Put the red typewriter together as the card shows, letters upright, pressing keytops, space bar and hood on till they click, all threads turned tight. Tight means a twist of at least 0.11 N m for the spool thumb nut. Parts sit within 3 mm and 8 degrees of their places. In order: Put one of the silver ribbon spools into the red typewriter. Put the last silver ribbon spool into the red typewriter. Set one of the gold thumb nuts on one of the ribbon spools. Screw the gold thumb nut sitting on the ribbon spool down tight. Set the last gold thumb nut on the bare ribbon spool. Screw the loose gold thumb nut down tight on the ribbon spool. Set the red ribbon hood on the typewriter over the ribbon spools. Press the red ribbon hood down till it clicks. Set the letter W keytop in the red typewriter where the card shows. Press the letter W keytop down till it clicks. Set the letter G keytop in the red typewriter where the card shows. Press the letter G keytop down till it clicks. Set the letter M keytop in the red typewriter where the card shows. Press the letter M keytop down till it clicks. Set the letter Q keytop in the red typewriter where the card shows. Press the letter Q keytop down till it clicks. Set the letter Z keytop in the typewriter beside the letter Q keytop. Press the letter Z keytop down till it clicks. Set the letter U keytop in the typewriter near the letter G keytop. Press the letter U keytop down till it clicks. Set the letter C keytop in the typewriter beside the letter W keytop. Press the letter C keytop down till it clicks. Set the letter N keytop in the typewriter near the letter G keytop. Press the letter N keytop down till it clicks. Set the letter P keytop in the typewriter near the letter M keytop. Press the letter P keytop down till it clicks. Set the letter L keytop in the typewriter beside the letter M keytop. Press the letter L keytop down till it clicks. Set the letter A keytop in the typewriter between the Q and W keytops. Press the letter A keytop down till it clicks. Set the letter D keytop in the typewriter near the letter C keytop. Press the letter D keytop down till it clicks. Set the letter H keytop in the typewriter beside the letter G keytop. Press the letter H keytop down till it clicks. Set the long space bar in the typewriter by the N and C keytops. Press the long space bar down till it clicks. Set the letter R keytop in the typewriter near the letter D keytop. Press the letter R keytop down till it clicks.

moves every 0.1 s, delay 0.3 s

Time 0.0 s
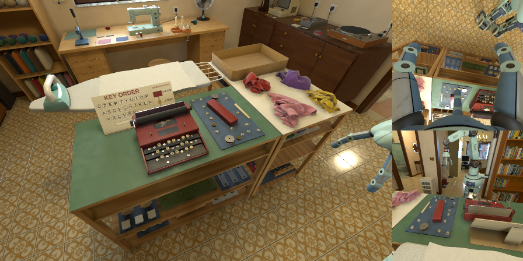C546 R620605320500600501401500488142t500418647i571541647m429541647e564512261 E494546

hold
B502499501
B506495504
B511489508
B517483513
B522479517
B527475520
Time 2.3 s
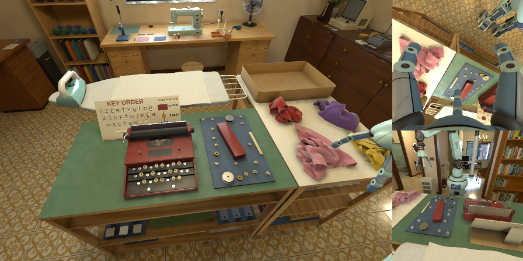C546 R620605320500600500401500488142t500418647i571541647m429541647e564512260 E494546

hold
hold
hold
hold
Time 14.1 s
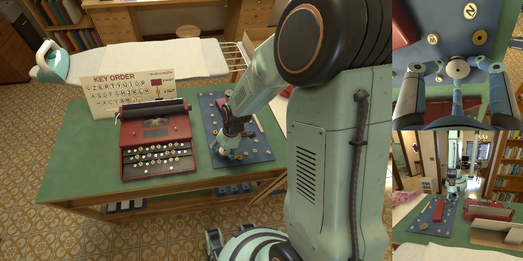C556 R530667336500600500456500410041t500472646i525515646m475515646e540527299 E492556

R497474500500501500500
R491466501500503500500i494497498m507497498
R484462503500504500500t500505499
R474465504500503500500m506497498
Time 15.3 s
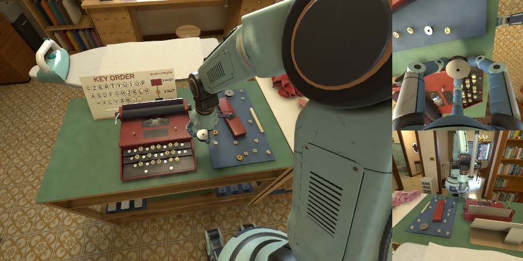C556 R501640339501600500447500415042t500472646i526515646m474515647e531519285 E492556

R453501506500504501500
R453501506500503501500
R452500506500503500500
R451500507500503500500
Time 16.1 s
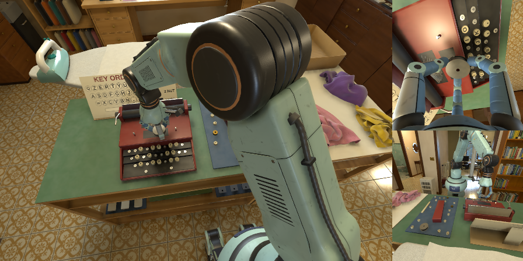C556 R459640344501600500439500421042t500472646i526515646m474515646e510534292 E492556

R470502504500502500500
R482503502
R491504501
R497503501500500501500
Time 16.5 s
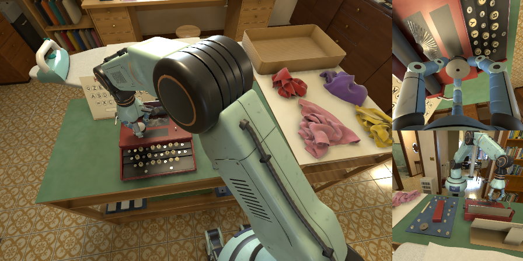C556 R440640346500600500435500424042t500472646i526515646m474515646e500544294 E492556

hold
hold
hold
R499503498t500507498i491495497m509496497
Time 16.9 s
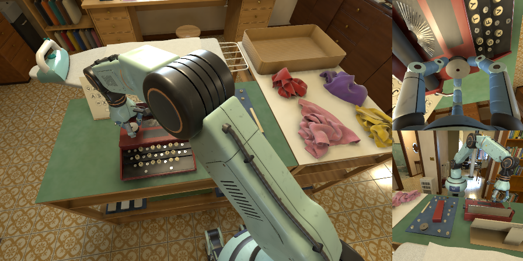C556 R437641347500600500434500425042t500472646i526515646m474515646e498546295 E492556

R499506496i490495497m510495497
R500507496m510495496
R500505497
R499503498
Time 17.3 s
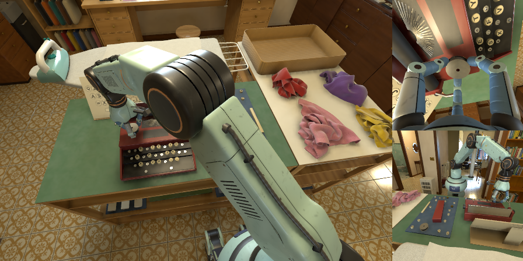C556 R436643346500600500434500425042t500472646i526515646m474515646e498546295 E492556

R499503499t500507498
R500502499
hold
hold
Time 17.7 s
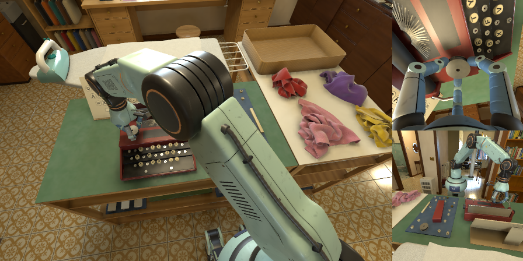C556 R436644345500600500434500425042t500472646i526515646m475515646e497546295 E492556

hold
R500505500
R500510500
R500511500
R500509500
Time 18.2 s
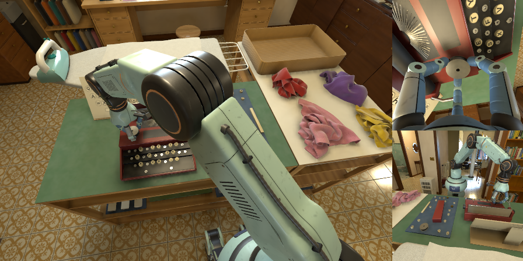C556 R436645345500600500434500425042t500472647i526515647m475515646e497547295 E492556

R500508500
R500506500
R499505500
hold
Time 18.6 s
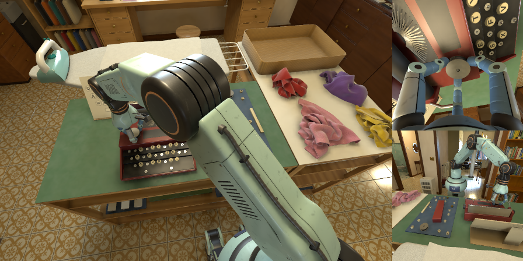C556 R436648345499600500434500425041t500472647i526515647m475515646e496548295 E492556

hold
R499500500499502498500
R499496500499505498500
R499496500500511498500
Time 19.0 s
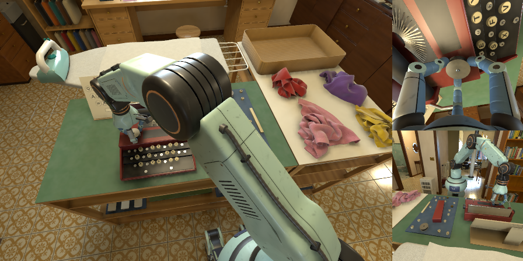C556 R436649345498600501435499424041t500473647i526515647m475515646e497547295 E492556

R499497500500516499500
R500499500499518499500
R501499500499519499500
R501500500500519500500
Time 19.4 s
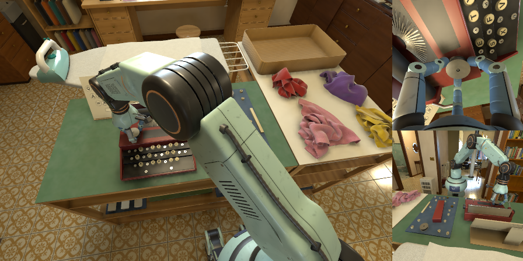C556 R436648345499600501426500433042t500472647i526515647m475515646e497547295 E492556

R500501500500519500500
R500502500500518500500
R500503500500518500500
R500503500500516500500
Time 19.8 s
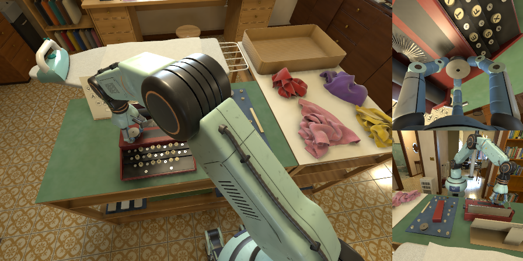C556 R436648345500600500410500456042t500472647i526515647m475515646e497548295 E492556

R501502500500513500500
R500502500500507500500
R500502500
R500502500
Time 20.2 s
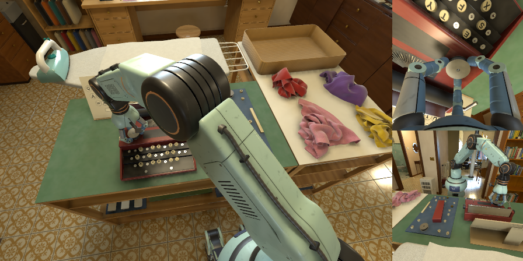C556 R436649345500600500402500481042t500472647i526515647m475515646e497548295 E492556

R500502500
hold
hold
hold
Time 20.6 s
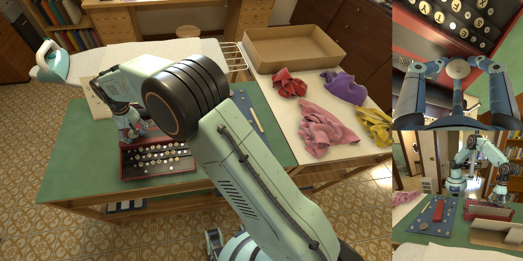C556 R436650345500600500401500485042t500473647i526515647m475515646e496548296 E492556

Rt500504499i495497498m505498499
R500500500500501500500t500499500i499500500m501500500
Rt500498500i502501500m498501500
R500499500500500500500t500496500i503502500m496502500
R500496500t500493500i505503500m495503500
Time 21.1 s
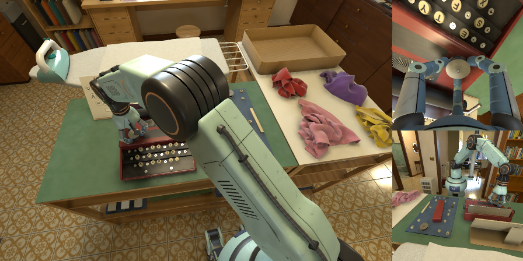C556 R436650345500600500401500485043t500472647i526515647m474515646e496549296 E492556

R500492500i504502500
R500491500t500497500i502501500m499501500
R500492500
R500495500
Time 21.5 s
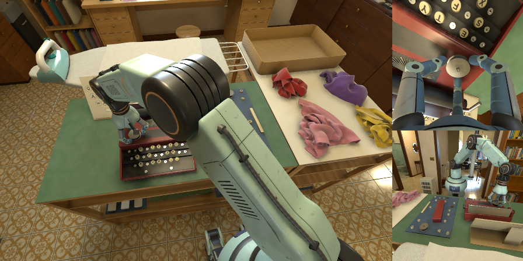C556 R436648345500600500401500485054t500465647i531518647m469518647e497548295 E492556

hold
hold
hold
R500495500t500498500i501501500m498501500
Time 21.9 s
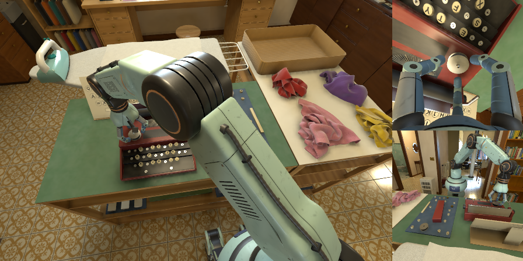C556 R436646345500600500401500485055t500464647i531518647m469518647e497547295 E492556

R501488500
R504477502501502500500t500499500
R509469506501504500500
R523468516501507500500
R537474526500509500500
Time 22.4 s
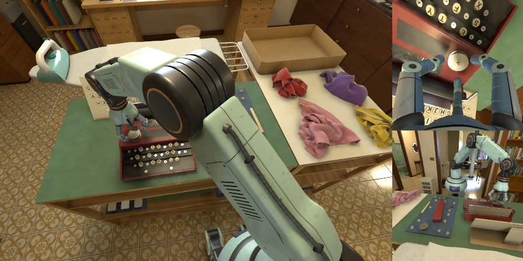C556 R437640345500600500401500486058t500463647i532519647m468519647e499544294 E492556

R546484534500509500500
R550493536501509500500
R551498536501509500500
R552500536501510500500
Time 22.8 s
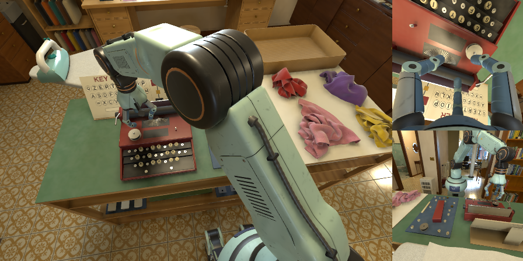C556 R451629356499600501400499498058t500463647i532519647m468519647e508538296 E492556

R551501536501509500500
R552500537501509500500
R551500537501510499500
R551500536501510499500
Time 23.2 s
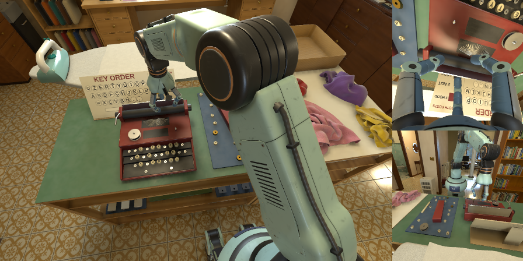C556 R474629372499600503401499512058t500463647i532519647m468519647e518537302 E492556

R552500537502509500500
R551500537502509500500
R551501536501510500500
R551501536501510500500
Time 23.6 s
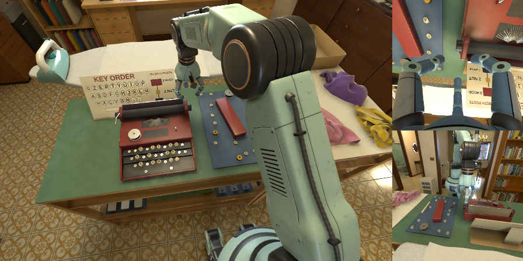C556 R497629389499600504404498527058t500463647i532519647m468519647e528541309 E492556

R551503537502509500500
R550508536502509500500
R548516534501509500500
R545526532501509501500
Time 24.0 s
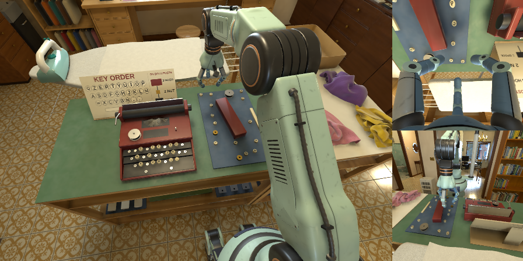C556 R519629405499600505409497540058t500463647i532519647m468519647e537550318 E492556

R537538527502509501500
R527545520502509500500
R515544512502508500500
R507539506501506500500
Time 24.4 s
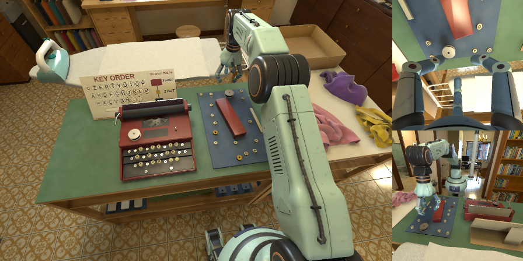C556 R538640419499600507415495553058t500463647i532519647m468519647e546571329 E492556

R502527502501504500500
R500517501
R500507500
hold
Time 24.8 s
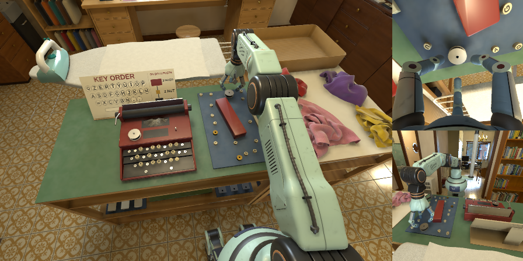C556 R543657423499600508421495561058t500463647i532519647m468519647e548583331 E492556

hold
R499506500
R499513499499500500500
R499515499
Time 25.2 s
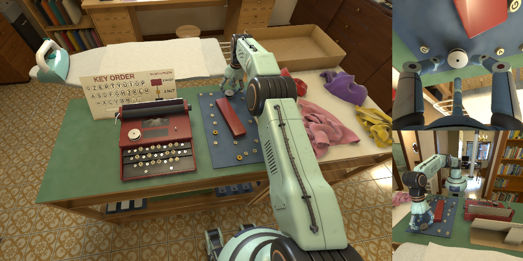C556 R543659423499600508421494561058t500463647i532519647m468519647e548583332 E492556

R499513500499500500500
R499511499
R499508500
hold
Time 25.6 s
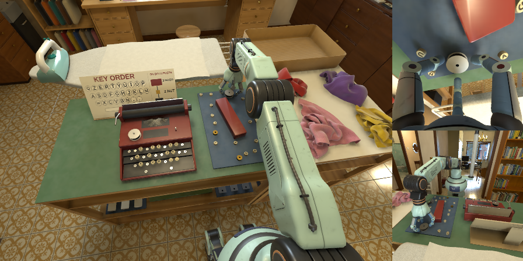C556 R543665422499600507421495561058t500463647i532519647m468519647e548588332 E492556

hold
Rt500505500i495497500m504497500
hold
R500500500t500506500m504497500
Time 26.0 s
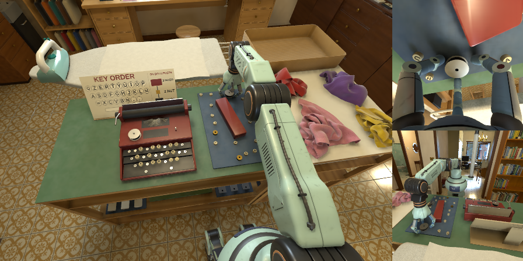C556 R542666422500600507421495561058t500463647i532519647m468519647e547590333 E492556

R500500500500501500500t500506500i495497500m504498500
Rt500505500i495497500m504498500
R500500500500500500500t500506500i495497500m504498500
Rt500503499i497498499m503498499
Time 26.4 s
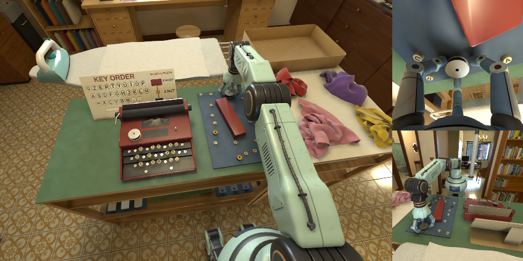C556 R542666422500600507421496561046t500470647i527516647m472516647e547590332 E492556

Rt500506497i493495496m507496497
Rt500509496i488493494m512493495
hold
Rt500508497i490494496m510494496
R500496500t500507498i492495497m508495497
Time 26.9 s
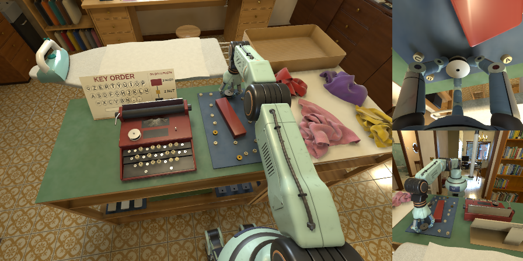C556 R542666422500600507421496561042t500472646i525515646m474515646e547590332 E492556

R500490500500499500500t500506498i493495498m507496498
R500481499499498500500i493496498m506496498
R499473496499496500500t500505498
R495465488499494500500i494496498
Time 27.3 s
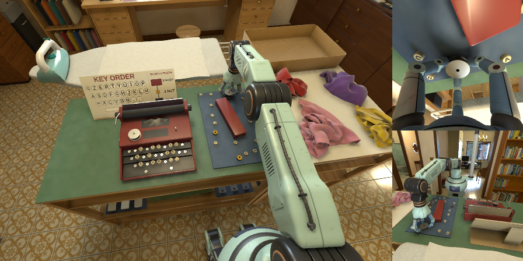C556 R542664422500600507421496561042t500472646i525515646m474515646e547588332 E492556

R490463478499493499500m505497499
R486466469499492499500t500505499
R483472461499492500500
R481480457499492500500
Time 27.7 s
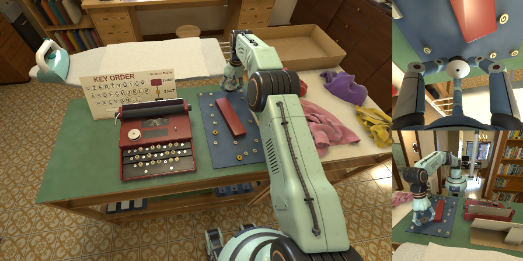C556 R540651417500600505416497554043t500471646i525515646m474515646e546571329 E492556

R480486456499492499500i495496498
R479491455498492499500
R477494455498492500500
R476497455498491500500
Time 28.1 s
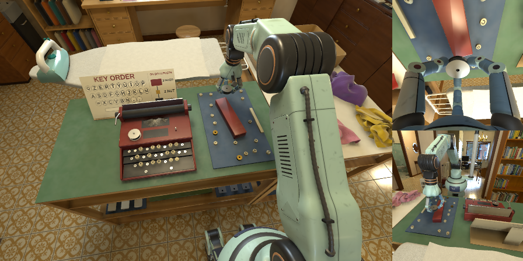C556 R532641399500600505410497543043t500471647i525515646m473515647e543545316 E492556

R475498456498491500500
R472499458498492500500
R470500460498492500500
R467500463498492500500
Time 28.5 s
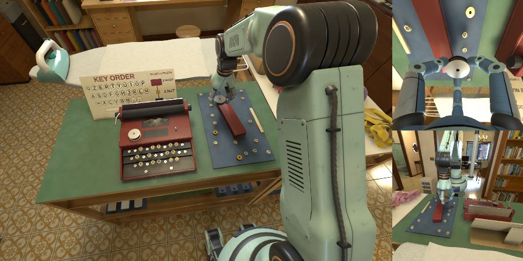C556 R522639379500600504405498531043t500471647i525515646m473515647e539532304 E492556

R463500465498492500500
R459500470499492500500
R457500476499492500500
R455500482498492500500
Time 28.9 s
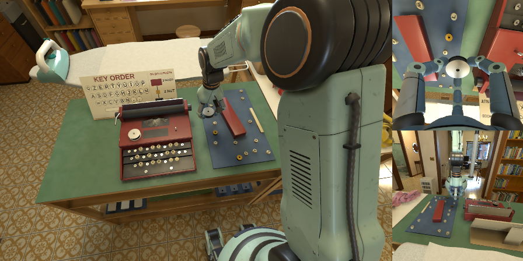C556 R508639362500600502402499519043t500471647i525515646m473515647e534526296 E492556

R455500488499492500500
R460501492499493500500
R468501495499495501500
R480503498499497501500
